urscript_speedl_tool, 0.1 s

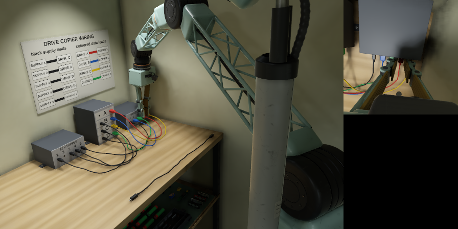R -177 548 1433, -5 100 4, 57 0 82, 25. Base. Camera 613, -2 37 93, 100 5 0

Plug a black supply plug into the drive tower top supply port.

speedl(in_tool([-0.112, -0.012, -0.062, 0.02, -0.01, 0.29]), a=5)
rq_move(196)
set_base([0.000, 0.000, 0.00])
